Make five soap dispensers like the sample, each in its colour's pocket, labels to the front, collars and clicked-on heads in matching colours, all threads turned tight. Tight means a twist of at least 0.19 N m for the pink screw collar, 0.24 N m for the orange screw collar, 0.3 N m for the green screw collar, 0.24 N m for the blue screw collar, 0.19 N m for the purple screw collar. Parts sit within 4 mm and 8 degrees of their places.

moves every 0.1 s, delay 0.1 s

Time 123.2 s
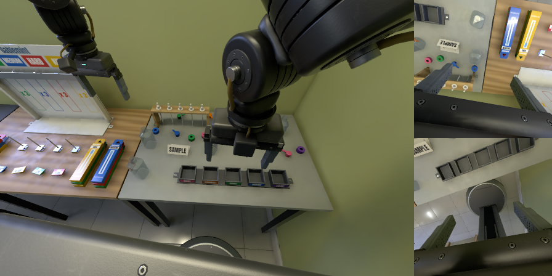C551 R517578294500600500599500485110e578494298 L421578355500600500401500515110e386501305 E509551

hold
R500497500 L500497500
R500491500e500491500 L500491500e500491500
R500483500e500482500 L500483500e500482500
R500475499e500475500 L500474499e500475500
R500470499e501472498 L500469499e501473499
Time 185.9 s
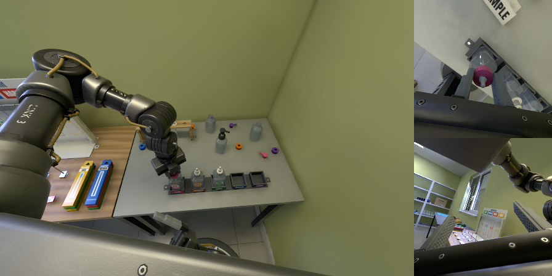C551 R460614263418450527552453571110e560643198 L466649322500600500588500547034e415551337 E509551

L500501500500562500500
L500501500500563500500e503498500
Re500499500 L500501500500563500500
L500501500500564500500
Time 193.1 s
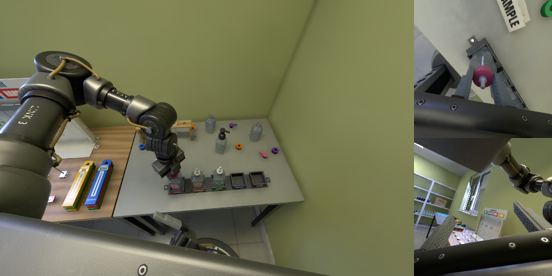C551 R460614263418450527552453571110e560643198 L466649321500600500574500567034e415552337 E509551

L500500500500564500500
L501500500500564500500
L501500499500563500500
L501500499500563500500e503496501
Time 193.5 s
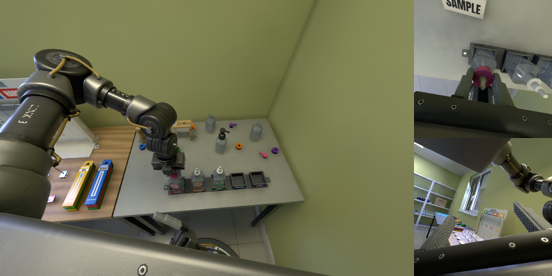C551 R460614263418450527552453571110e560643198 L466650322500600500600500491034e416551337 E509551

Re500500500 L500500499499563500500
L500500500499563500500
L500500500499563500500
L500500499500564499500e502495500
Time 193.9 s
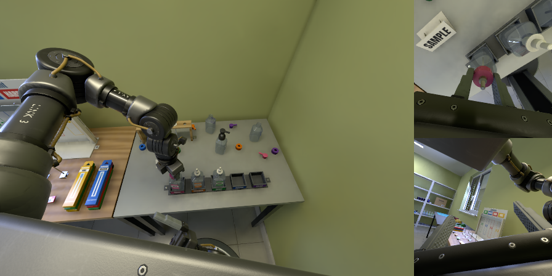C551 R460614263418450527552453571110e560644198 L466650322500600500562501422034e417550337 E509551

L500500499500563500500
L500500499500563500500
L501500500499563500500
L500500500499563500500
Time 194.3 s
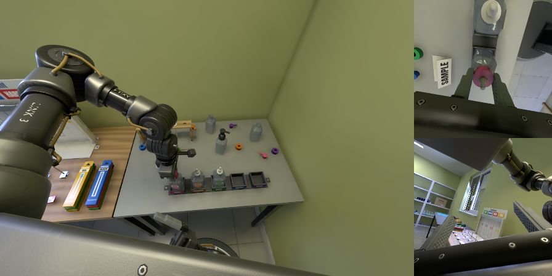C551 R460615263418450527552453571110e560644198 L466651321500600501486501401034e417549337 E509551

L500500500499563500500
L500500499500563500500e503497500
L500500499500559500500
L500500499500554500500
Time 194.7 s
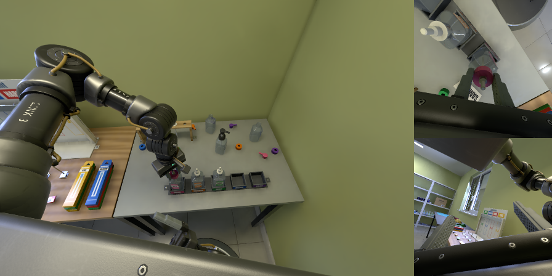C551 R460614263418450527552453571110e560644198 L466650322500600500418500442034e417549337 E509551

L500500500499537500500
L500500500500518500500
L500500499500505500500
hold
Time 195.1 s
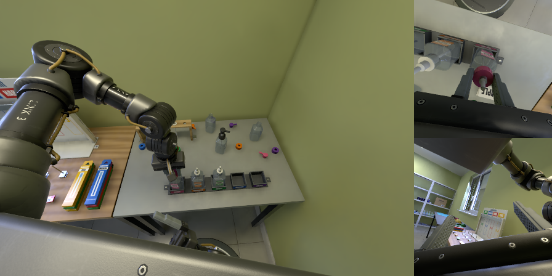C551 R460613263418450527552453571110e560643198 L466650322500600500400500491034e417547337 E509551

hold
L501500500500500500510
L501500500500500500507
hold
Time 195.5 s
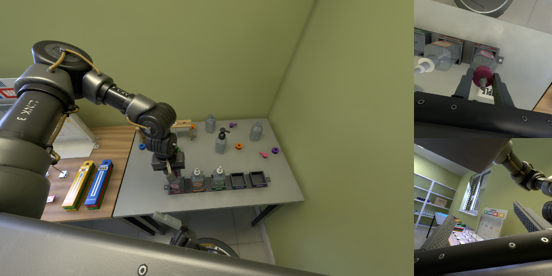C551 R460613263418450527552453571110e560643198 L466650321500600500400500492034e417547337 E509551

hold
L499500500500493500500
L499500500500476500500e501498500
L500500500500458500500
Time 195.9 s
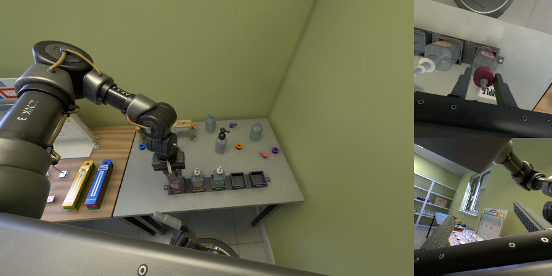C551 R460613263418450527552453571110e560643198 L466650322500600500401500490041e417547337 E509551

L500499500500445500500
L501500500500439500500
L500500500500436500500e499501500
L500500500500435500500
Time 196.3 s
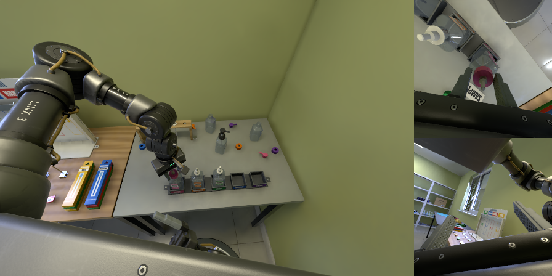C551 R460613263418450527552453571110e560643198 L466650322500600500426500433041e417548337 E509551

L500499500500435500500
L500500499500436500500
L500500500500436500500
Re499500500 L500500500500436500500e499502500
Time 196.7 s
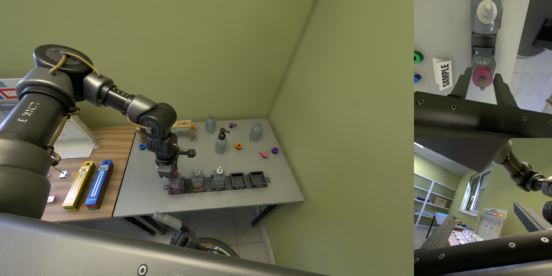C551 R460614263418450527552453571110e560643198 L466650321500600500501500400041e417549337 E509551

L501500500500436500500
L500500500500436500500
L500500499500436500500
L500500500500435500500e500502500
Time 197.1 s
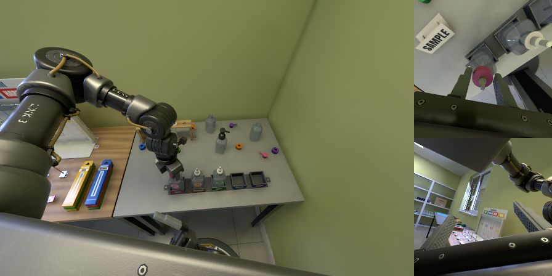C551 R460614263418450527552453571110e560643198 L466650322500600500574500433041e416551337 E509551

L500500500500436500500
L500500500500436500500
L500500500500436501500
L500500500500436501500e501502501
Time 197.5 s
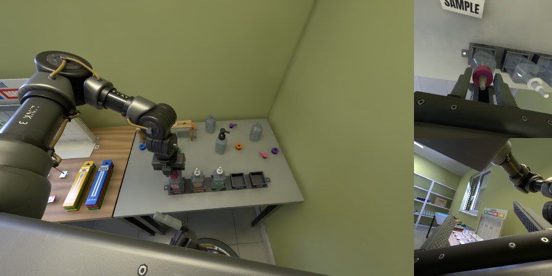C551 R460614263418450527552453571110e560643198 L466651322500600500599500510041e415552337 E509551

L500500500500436500500
L500500499500435500500
L500500499500436500500e499502500
L500500500500436500500
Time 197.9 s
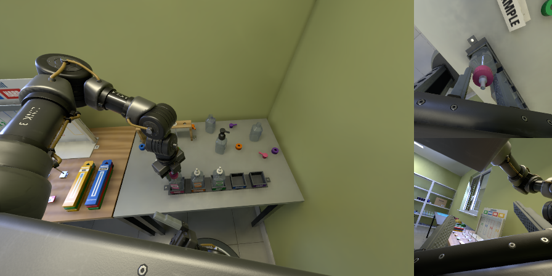C551 R460614263418450527552453571110e560643198 L466650321500600500559500581041e414554337 E509551

L500499500500435500500
L500499500500436500500
L500500500500436500500e500501500
L500500500500440500500
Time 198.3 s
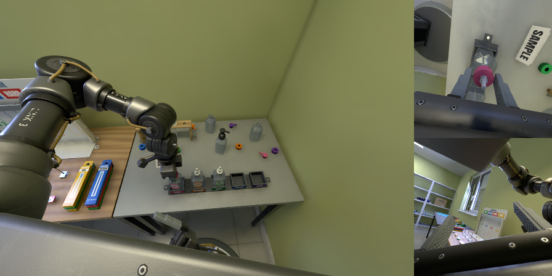C551 R460614263418450527552453571110e560643198 L466650321500600500480500598041e414555336 E509551

L501500500500451500500
L500499500500466500489
L500500500500481500500
hold
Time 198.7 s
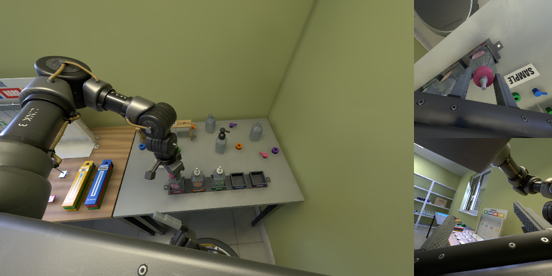C551 R460613263418450527552453571110e560643198 L466650321500600500424500565041e414555336 E509551

hold
L501500500500507500500
L501501500500524500500
L500501500500542500500
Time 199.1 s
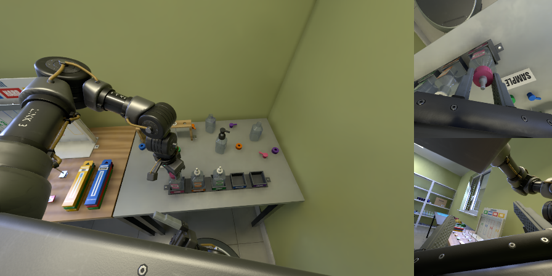C551 R460613263418450527552453571110e560643198 L466650322500600500421500561034e414555336 E509551

Re500499500 L500501500500555500500e502496501
L500501500500560500500
L500501500500562500500
L500501500500563500500
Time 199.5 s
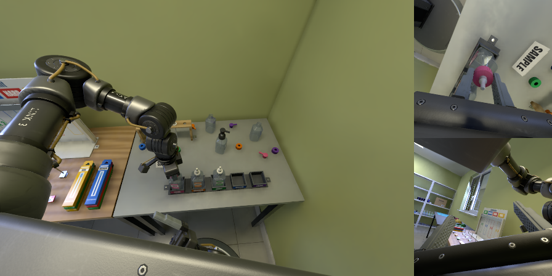C551 R460614263418450527552453571110e560643198 L466650322500600500473500596034e414554337 E509551

L500501500500563500500e503496501
L500501500500564500500
L501501500500563500500
L501501499500563500500
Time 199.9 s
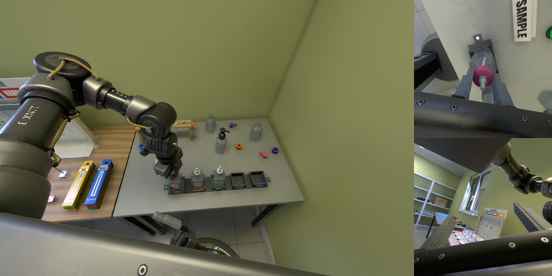C551 R460613263418450527552453571110e560643198 L466649322500600500551500586034e415552337 E509551

L501501499500563500500e502497501
L500501499500563499500
L500501499500563499500
L500501499500563500500
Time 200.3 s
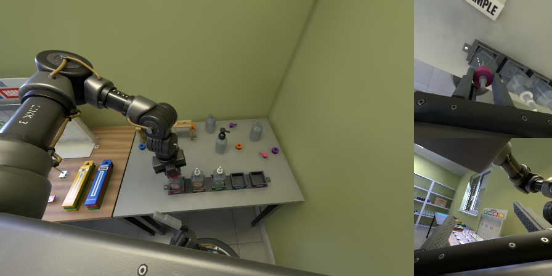C551 R460613263418450527553453571110e560643197 L466650322500600500598500522034e416552337 E509551

Re500500499 L501501500500563500500e502496501
L501501500499564500500
L501501500499564500500
L500501499500563499500
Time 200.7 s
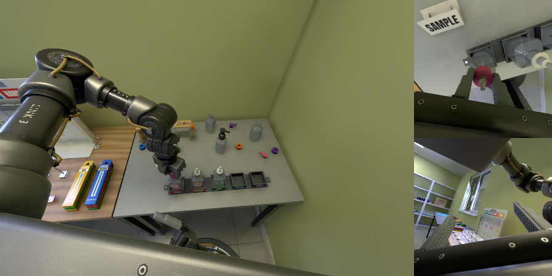C551 R460614263418450527552453571110e560643198 L466650322499600500576501436034e417551337 E509551

L500501499500562499500e501495500
L500501499499563499500
L501501499499563500500
L500501499499563500500
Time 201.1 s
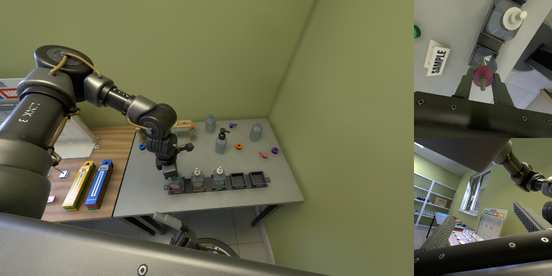C551 R460614263418450527552453571110e560643197 L466650322500600501516501401034e417549337 E509551

L500501499499563500500
L500501499499563500500
L500501499499563500500e503497500
Re501500501 L500501499499561500500
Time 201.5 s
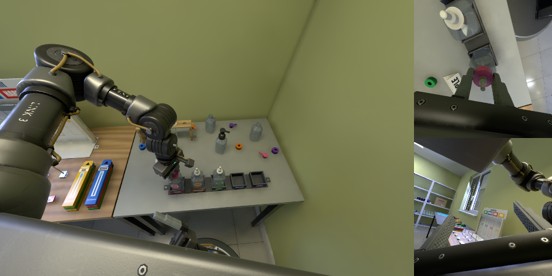C551 R460614263418450527552453571110e560643197 L466650322500600500439500421034e417549337 E509551

L500501500499558500500
L500501500500546500500
L500501500500527500500
L500500500500511500500
